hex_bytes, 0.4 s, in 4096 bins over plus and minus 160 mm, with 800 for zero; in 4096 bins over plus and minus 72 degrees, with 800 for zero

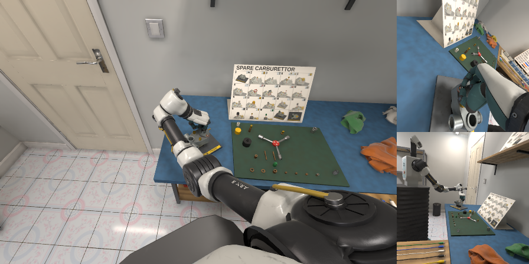R 14 595 531, 5 100 1, 98 -5 17, 0, tips 16 36 106, 19 56 108, 7 43 64, -10 41 58, -21 40 52. Base. Head -26 49. Camera 694, 0 76 65, 100 0 0

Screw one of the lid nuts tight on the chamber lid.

7F57F68027FD7EE9F2FFF8048107F38007F37F28008177EE7F58147F07F98167EE800800800800800
